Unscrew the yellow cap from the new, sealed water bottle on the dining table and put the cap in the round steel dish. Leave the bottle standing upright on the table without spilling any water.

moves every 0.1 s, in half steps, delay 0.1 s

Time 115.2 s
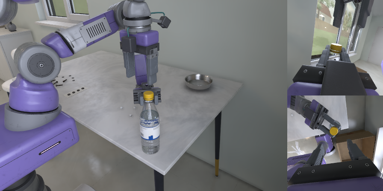C529 R495558381500600500574500433070e424502357 L500575382506465407400499494033e479523443

R498524518500496500500 L492504503e492514515
R498516512 L496504499498500500500e493508511
R499510508 L498502500e495510509
L500500500500500500504
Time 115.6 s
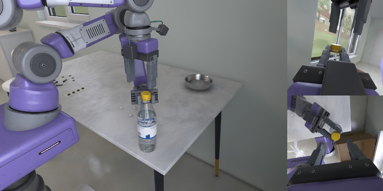C529 R495563386500600500576500435070e425504359 L498576384507462408400499493032e477526447

hold
R500500500
hold
hold
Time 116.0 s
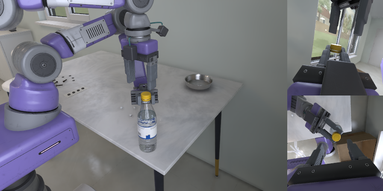C529 R495564386500600500576500435070e425504359 L498576384507462408400499493032e476526448

hold
L498500500500500500540
L498500500500500500540
L500500500500500500540
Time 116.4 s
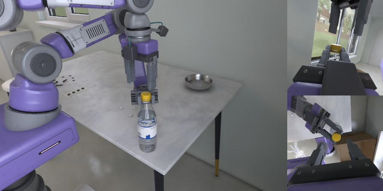C529 R495564386500600500576500435070e425504359 L498576384507462408400499493032e476526448

L500500500500500502540
L500500500500500502540
L500500500500500500540
L500500500500500500530
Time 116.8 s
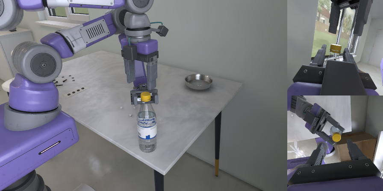C529 R494564386500600500576500435070e425504359 L498576384507462408400498493060e476526448

hold
hold
hold
hold
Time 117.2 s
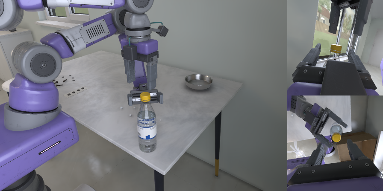C529 R494564386500600500576500435070e425504359 L498576384507462408400498493090e476526448

hold
L500502500
L500506498504500499500e493502507
L502510498508498501500e487496512
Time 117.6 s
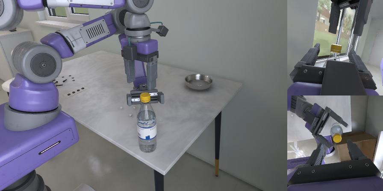C529 R494564386500600500576500435070e425504359 L498577384507462408400498493090e476526448

L502512498510496503500e489492510
L501518496517496504500e491486505
L501526496523494505500e492478499
L501530494525492507500
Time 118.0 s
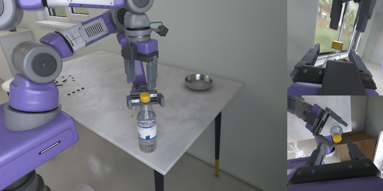C529 R495564386500600500576500435070e425504359 L498580383510471405400497491090e474525450

L503532494527492506500
L503534495527490506500
L503534495527490504500e485478506
L503534495527488504500e474482518
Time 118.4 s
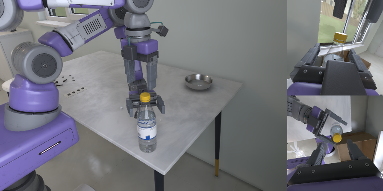C529 R494564386500600500576500435070e425505359 L498587382517491402402495483090e473519448

L504532497527488504500e465486525
L503532495525488507500e458494532
L504532497525486507500e453500537
L504532497525486505500e447508542
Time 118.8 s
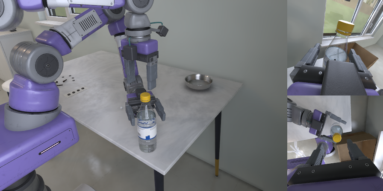C529 R494564386500600500576500435070e425504359 L499594381526511404404495474090e465517454

L502532498523486503500e442520546
L502528500521488503500e443526542
L504522501516490502500e449526537
L504516501512492500500e461522527
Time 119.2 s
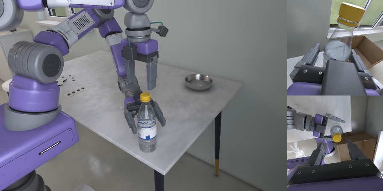C529 R494564386500600500576500435070e425505359 L500601380535528410407498463090e453521463

L500510500508494501500e472518518
L500506500504496501500e483510510
hold
hold
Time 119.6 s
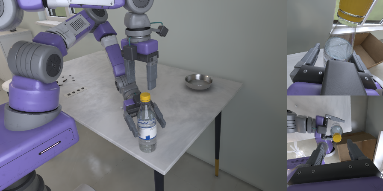C529 R494564386500600500576500435070e425504359 L500603381539534414409500459090e447525467

hold
R500504500500500500486 L500498498500500500494
R502508500 L499498496
R504516499 L499498496
R506522499 L499498496
